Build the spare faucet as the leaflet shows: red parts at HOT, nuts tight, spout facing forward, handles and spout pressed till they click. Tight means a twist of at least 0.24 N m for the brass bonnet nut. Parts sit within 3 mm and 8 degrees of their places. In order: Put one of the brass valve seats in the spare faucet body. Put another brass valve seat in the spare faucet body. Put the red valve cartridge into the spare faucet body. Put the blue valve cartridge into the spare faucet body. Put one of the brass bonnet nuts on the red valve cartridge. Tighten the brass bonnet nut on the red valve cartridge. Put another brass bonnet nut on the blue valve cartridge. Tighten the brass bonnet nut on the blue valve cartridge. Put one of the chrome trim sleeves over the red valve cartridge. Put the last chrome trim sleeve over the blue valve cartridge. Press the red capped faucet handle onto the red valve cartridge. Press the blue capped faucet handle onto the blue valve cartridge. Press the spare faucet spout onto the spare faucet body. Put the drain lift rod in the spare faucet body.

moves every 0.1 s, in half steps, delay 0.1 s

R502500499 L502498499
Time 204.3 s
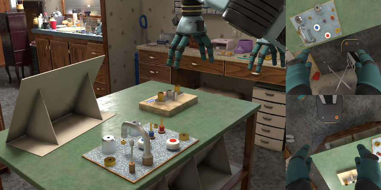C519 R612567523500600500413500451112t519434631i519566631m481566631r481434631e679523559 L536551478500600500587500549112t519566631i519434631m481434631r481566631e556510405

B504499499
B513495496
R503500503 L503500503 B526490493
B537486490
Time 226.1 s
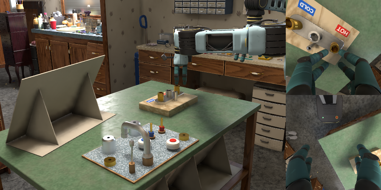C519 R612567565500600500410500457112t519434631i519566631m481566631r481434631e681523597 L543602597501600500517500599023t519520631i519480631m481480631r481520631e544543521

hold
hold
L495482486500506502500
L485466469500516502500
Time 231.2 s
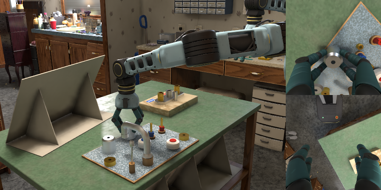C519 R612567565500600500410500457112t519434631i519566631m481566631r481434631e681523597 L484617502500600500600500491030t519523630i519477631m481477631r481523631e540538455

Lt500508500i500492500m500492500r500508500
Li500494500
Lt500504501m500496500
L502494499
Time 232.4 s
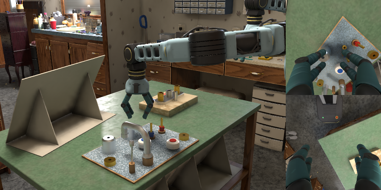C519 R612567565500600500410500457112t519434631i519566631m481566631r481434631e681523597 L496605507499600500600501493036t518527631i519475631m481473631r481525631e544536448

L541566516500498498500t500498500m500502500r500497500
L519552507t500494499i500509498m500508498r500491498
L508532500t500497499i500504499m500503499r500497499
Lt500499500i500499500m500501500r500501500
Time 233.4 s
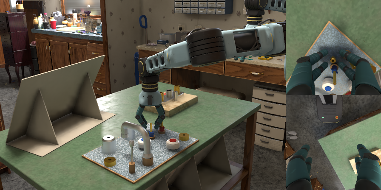C519 R612567565500600500410500457112t519434631i519566631m481566631r481434631e681523597 L505618511500600500600500494026t519521631i519479631m481479631r481521631e543536450

L502522499
L502526500
L500520500t500495500i500505500m500504500r500495500
L502512500
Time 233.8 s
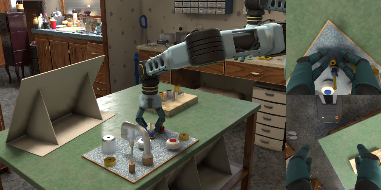C519 R612567565500600500410500457112t519434631i519566631m481566631r481434631e681523597 L505621511500600500600500494026t519522631i519479631m481479631r481521631e542537451

L502506499t500495500i500505500r500495500
Lt500495500i500505500m500504500r500495500
Lt500496500i500504500m500504500r500496500
Lm500504500
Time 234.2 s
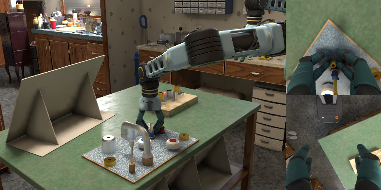C519 R612567565500600500410500457112t519434631i519566631m481566631r481434631e681523597 L505623511500600500600500494013t519515631i519485631m481483631r481515631e542537451

Li500502499m500502499r500497499
Lt500497498i500506497m500507497r500492496
L502494500t500494497i500511495m500511495r500487494
L502472500t500494498i500510496m500512496r500487495
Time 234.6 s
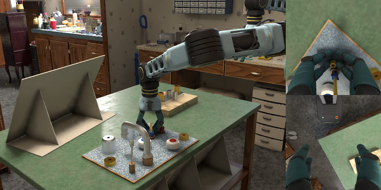C519 R612567565500600500410500457112t519434631i519566631m481566631r481434631e681523597 L505623511500600500600500494002t519510629i519492629m481485630r481513630e542537451

L503446503t500496498
L508420518500496500500t500498499
L510410542500492500500t500501500i500499500m500508497r500492497
L515422580500484500500t500503502i500495502m500503499r500497499
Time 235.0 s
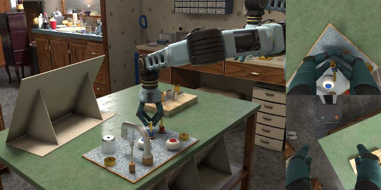C519 R612567565500600500410500457112t519434631i519566631m481566631r481434631e681523597 L505613513500600500600500496000t519508628i519495627m481485631r481513631e543536450

L521444614500476500500
L524462638500472500500t500499500i500501500m500508497r500492497
L528472647500470500500t500495498i500506497m500512495r500487495
L529476649500470500500e469514624
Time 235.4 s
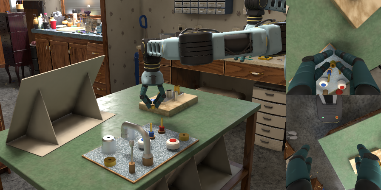C519 R612568565500600500410500457112t519434631i519566631m481566631r481434631e681523597 L508604533500600500600500510001t519510630i519493629m481484631r481514631e538538460

L529478647502470500500r500488495e478506631
L528476647501470502500t500501500i500500501m500507497r500492497
L527478643501470502500t500504501i500495502m500503499r500497499
L526488630501472502500
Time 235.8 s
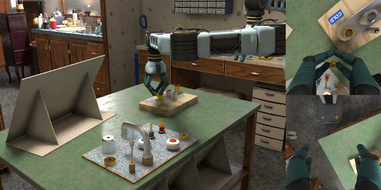C519 R612568565500600500410500457112t519434631i519566631m481566631r481434631e681523597 L512600559501600499596499528000t519509629i519494628m481484630r481513631e533540483

L523500609501478502500t500499500i500501500m500508498r500492497
L515512572501486502500t500495498i500507497m500512496r500488495
L509520537501492502500i500507497
L505518512r500488495
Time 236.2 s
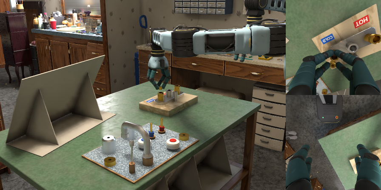C519 R612568565500600500410500457112t519434631i519566631m481566631r481434631e681523597 L515601577501600499592500540000t519508629i519495628m481485631r481513631e536541503

L503510503t500501500i500499500m500508497r500492497
Lt500504502i500495502m500503499r500497499
L502500500502500500500
Lt500499500i500501500m500508497r500492497
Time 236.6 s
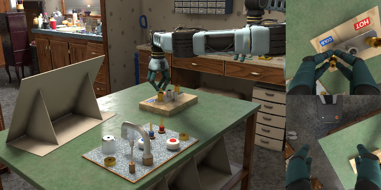C519 R612567565500600500410500457112t519434631i519566631m481566631r481434631e681523597 L516603578500600499591500541002t519510630i519492628m481484631r481514631e537542505

Lt500495498i500507497m500512495r500487495
Li500507497
L503498497m500512496r500488495
L503500497t500501500i500499500m500508498r500492497
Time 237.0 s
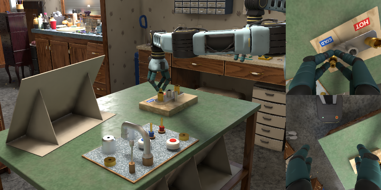C519 R612567565500600500410500457112t519434631i519566631m481566631r481434631e681523597 L515603578500600500591500541000t519508629i519495628m481485630r481513631e536542504

L503502497t500504501i500495502m500503499r500497499
L505504497
Lt500499500i500501500m500508497r500492497
L502504499t500495498i500507497m500513495r500488495
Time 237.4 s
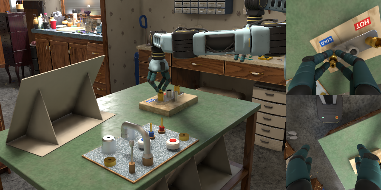C519 R612567565500600500410500457112t519434631i519566631m481566631r481434631e681523597 L516604578500600500591500541004t519511630i519491629m481484631r481514631e536542504

L502504499i500507497
L502504499r500488495
Lt500501500i500499500m500508497r500492497
L502500499t500504502i500495502m500503499r500497499
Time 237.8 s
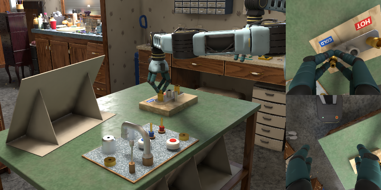C519 R612567565500600500410500457112t519434631i519566631m481566631r481434631e681523597 L516605578500600500591500541000t519508628i519495628m481485630r481513630e536543504

hold
Lt500499500i500501500m500508498r500492497
Lt500495498i500507497m500512496r500487495
Li500507497
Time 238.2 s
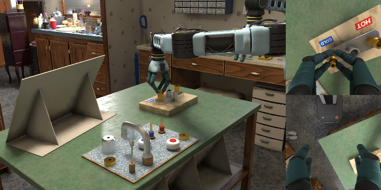C519 R612567565500600500410500457112t519434631i519566631m481566631r481434631e681523597 L516605578500600500591500541002t519510630i519492629m481484631r481514631e536543504

hold
Lt500501500i500499500m500508497r500493497
Lt500507501i500491502m500501499r500501499
Lt500511502i500486503m500496500r500506500
Lt500510502i500487503m500495501r500507501
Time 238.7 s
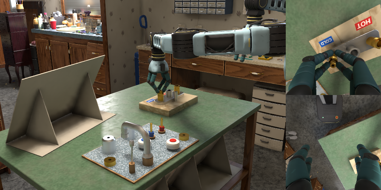C519 R612567565500600500410500457112t519434631i519566631m481566631r481434631e681523597 L516605578500600500591500541005t519512629i519491629m481484630r481515630e536543504

hold
hold
Lm500499500r500501500
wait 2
L505480481
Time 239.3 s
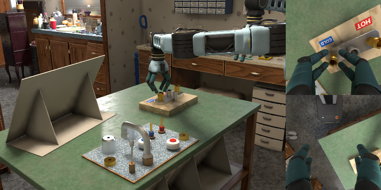C519 R612567565500600500410500457112t519434631i519566631m481566631r481434631e681523597 L516605578500600500591500541024t519520631i519480631m481480631r481520631e536543504

L504462458
L505460415500498500500
L506472378t500499500i500501500m500501500r500499500
L506488351500496500500t500496499i500506498m500506498r500494498
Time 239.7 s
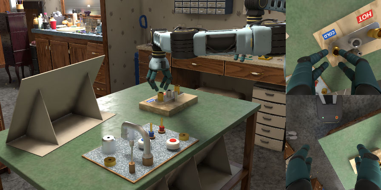C519 R612568565500600500410500457112t519434631i519566631m481566631r481434631e681523597 L516599566499600501591500541023t519520631i519480631m481480631r481520631e534541490

L506498341t500497500i500503500m500503500r500497500
L507504337499496498500t500497499i500505499m500505499r500495499
L507508337t500501501i500499501m500499501r500501501
L507508339497496497500t500500501m500499501r500500501
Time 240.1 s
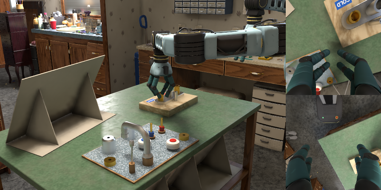C519 R612567565500600500410500457112t519434631i519566631m481566631r481434631e681523597 L517600538499600501590500543016t519517631i519485630m481484631r481516631e537538463

L506510341
L507516355i500499500e562484390
L506522376498498500500
L507528415
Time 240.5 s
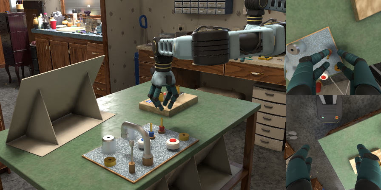C519 R612567565500600500410500457112t519434631i519566631m481566631r481434631e681523597 L517602515499600501590500544018t519517632i519483631m481483631r481517631e545535446

L504528450499498498500
L503520478
L502510490
hold
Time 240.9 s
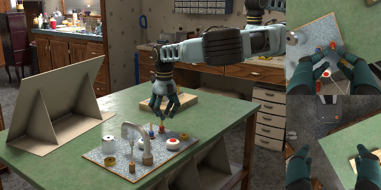C519 R612568565500600500410500457112t519434631i519566631m481566631r481434631e681523597 L518606506500600500589500545018t519517632i519483631m481482631r481517632e551534439

L503500497
hold
hold
hold
L502512500
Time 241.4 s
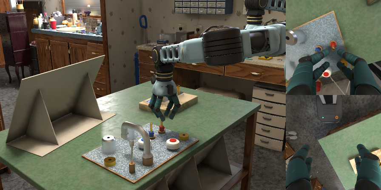C519 R612567565500600500410500457112t519434631i519566631m481566631r481434631e681523597 L518607506500600500589500545018t519517632i519483631m481482631r481517632e551534439

L502524500
L500528500
L500524500500500502500t500494499i500505500m500506499r500494499
hold
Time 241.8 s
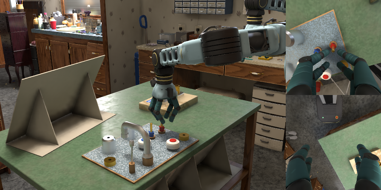C519 R612567565500600500410500457112t519434631i519566631m481566631r481434631e681523597 L517610506501600500589500545018t519517632i519483631m481482631r481517632e550534440

L502506499t500494500m500506500r500494500
L504502499t500495500i500505500m500505500r500495500
L502502499t500495500i500505500m500504500r500495500
Lt500499500i500500501m500505500r500495500
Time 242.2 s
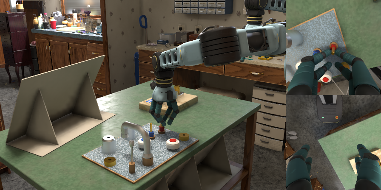C519 R612567565500600500410500457112t519434631i519566631m481566631r481434631e681523597 L517612506500600500589500545006t519510631i519488631m481489631r481510631e550534440

Li500499500m500505500r500495500
Lt500499499i500502499m500503500r500499500
Lt500494498i500510496m500506497r500493497
Lt500489495i500517492m500513492r500486492
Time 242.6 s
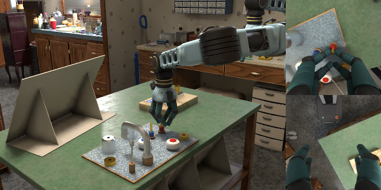C519 R612567565500600500410500457112t519434631i519566631m481566631r481434631e681523597 L517613506500600500589500545006t519509631i519487632m481493632r481507632e550534440

L504496499t500486494i500521490m500518490r500482490
L504478501r500483490
L506458510t500488494m500516491
L514442543i500521490
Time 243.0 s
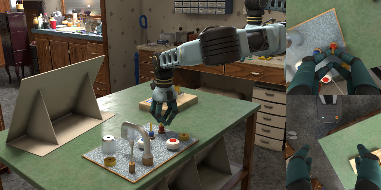C519 R612567565500600500410500457112t519434631i519566631m481566631r481434631e681523597 L517612506500600500589500545002t519507631i519489631m481494630r481505630e550534440

L523436580500498500500
L533444615
L539454635
L542464646
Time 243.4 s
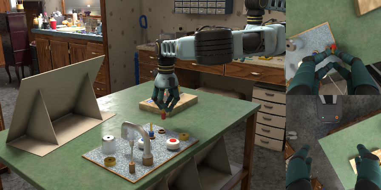C519 R612567565500600500410500457112t519434631i519566631m481566631r481434631e681523597 L520602518500600500589500546002t519507631i519489631m481494630r481505630e545535446

L544470649502498500500
L544472647
L544472647502498500500e471510641
L544472649502498500500e484504648
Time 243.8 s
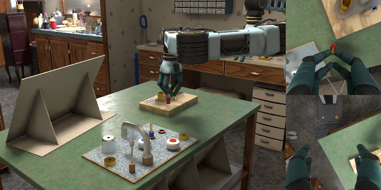C519 R612568565500600500410500457112t519434631i519566631m481566631r481434631e681523597 L527596544500600499588500547002t519507630i519489631m481494630r481505630e535539468

L544472649e498498650
L544472649e512496649
L544472647
L539482633503498503500
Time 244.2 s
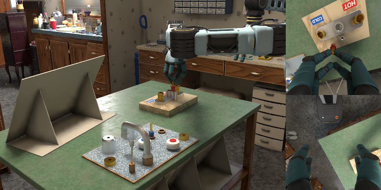C519 R612568565500600500410500457112t519434631i519566631m481566631r481434631e681523597 L534592570501600499588500547002t519507630i519489631m481494630r481505630e534539494

L534494613
L524508578
L516518545
L505516520
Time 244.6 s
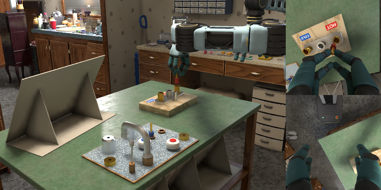C519 R612567565500600500410500457112t519434631i519566631m481566631r481434631e681523597 L540590592500600499588500548002t519507630i519489631m481494630r481505630e541539515

L500510506502500500500
Lt500492496i500515493m500511494r500489494
Lt500495498i500510496m500506497r500494497
hold
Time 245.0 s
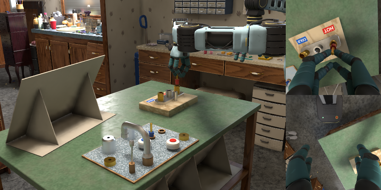C519 R612567565500600500410500457112t519434631i519566631m481566631r481434631e681523597 L541592594500600500588500548002t519508631i519489631m481494630r481505630e542540518

hold
hold
L504498499500498502500
L504502499497494503500
